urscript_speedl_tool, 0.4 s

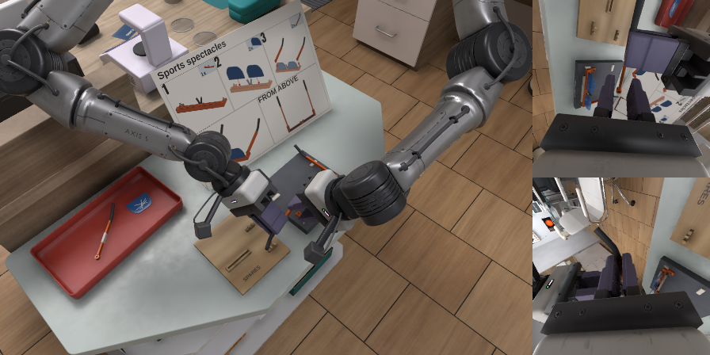R 2 652 380, 65 64 -40, -54 77 36, 8. L 53 631 401, -53 77 36, -64 -64 43, 21. Base. Camera 807, -2 80 60, 100 2 0

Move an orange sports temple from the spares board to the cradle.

speedl(in_tool([0.000, 0.000, 0.000, 0.00, 0.00, 0.00]), a=5) # right
rq_move(254) # right
speedl(in_tool([0.001, 0.002, 0.073, -0.08, 0.01, 0.01]), a=5) # left
rq_move(220) # left
set_base([0.000, 0.000, 0.000])
